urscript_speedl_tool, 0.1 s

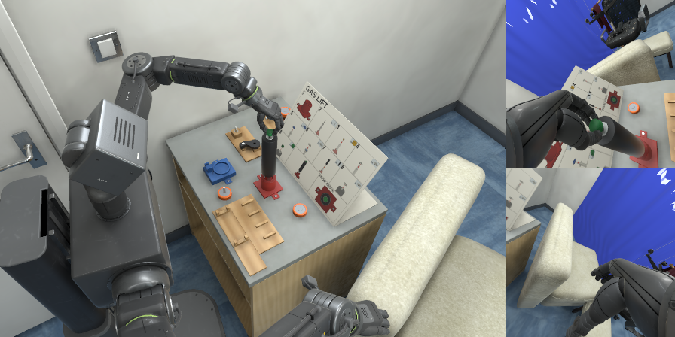R 202 819 270, 0 100 0, 95 0 31, 81, tips 13 -10 103, 18 89 104, 3 90 105, -11 90 102, -24 88 86. L 44 845 863, 4 100 -1, -97 4 23, 14, tips 13 -26 104, 20 -53 105, 5 -52 106, -9 -36 47, -19 -35 42. Base. Camera 1865, -1 77 64, 100 1 0

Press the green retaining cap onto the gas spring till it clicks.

speedl(in_tool([0.000, 0.000, 0.000, 0.00, 0.00, 0.00]), a=5) # right
rq_move(0) # right
set_thumb([0.000, 0.000, 0.000]) # right
set_index([0.000, 0.000, 0.000]) # right
set_middle([0.000, 0.000, 0.000]) # right
set_ring([0.000, 0.000, 0.000]) # right
set_little([0.000, 0.000, 0.000]) # right
speedl(in_tool([0.000, 0.000, 0.000, 0.00, 0.00, 0.00]), a=5) # left
rq_move(255) # left
set_thumb([0.000, 0.000, 0.000]) # left
set_index([0.000, 0.000, 0.000]) # left
set_middle([0.000, 0.000, 0.000]) # left
set_ring([0.000, 0.000, 0.000]) # left
set_little([0.000, 0.000, 0.000]) # left
set_base([0.000, 0.000, 0.00])
